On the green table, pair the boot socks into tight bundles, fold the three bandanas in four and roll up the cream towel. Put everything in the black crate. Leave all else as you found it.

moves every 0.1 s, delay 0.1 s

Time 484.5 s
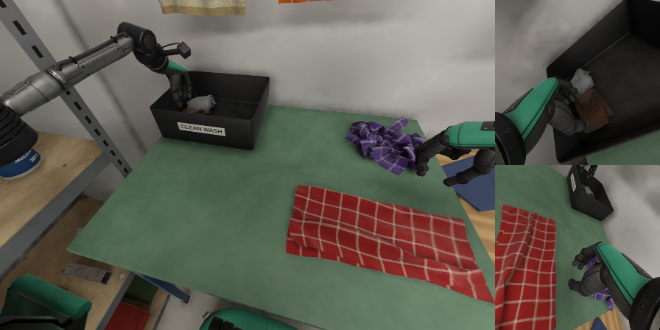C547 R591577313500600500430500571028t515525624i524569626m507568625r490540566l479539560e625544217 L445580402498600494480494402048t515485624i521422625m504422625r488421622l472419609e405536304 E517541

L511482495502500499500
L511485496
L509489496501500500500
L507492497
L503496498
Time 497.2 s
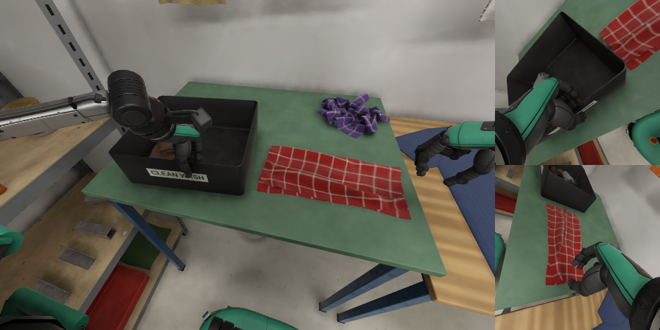C547 R591577313500600500430500571028t515525624i524569626m507568625r490540566l479539560e625544217 L464587329495598479476478405023t515473624i521435625m504435625r488436622l472435609e383533279 E517541

Lt500503500m500495500l501493500
L500500499m500498500
hold
Ll500499500
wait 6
L500497500
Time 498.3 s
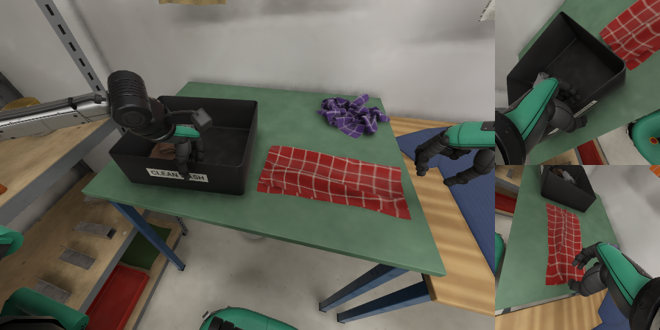C547 R591577313500600500430500571028t515525624i524569626m507568625r490540566l479539560e625544217 L464587329495598479476478405035t515478624i521428625m504428625r488428621l473426609e383533279 E517541

L500493500
L500486500
L500478500
L502471499500502500500
L507469498501506500500
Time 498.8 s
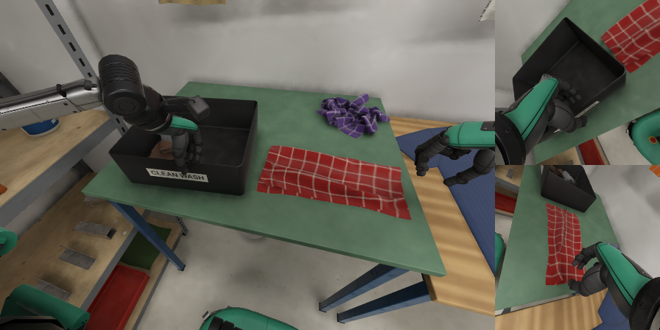C547 R591577313500600500430500571028t515525624i524569626m507568625r490540566l479539560e625544217 L464580329495598479476478405035t515478624i521428625m504428625r488428621l473426609e383532279 E517541

L515471496503511499500
L526476495504515499500e508496515
L527483495504514499500
L517491497502508499500
hold
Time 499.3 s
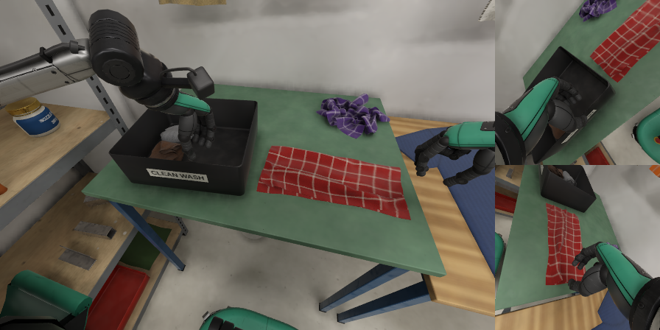C547 R591577313500600500430500571028t515525624i524569626m507568625r490540566l479539560e624544217 L473568327492599486458484411035t515478624i521428625m504428625r488428621l473426609e386531284 E517541

hold
hold
hold
hold
B504500508
B511501523
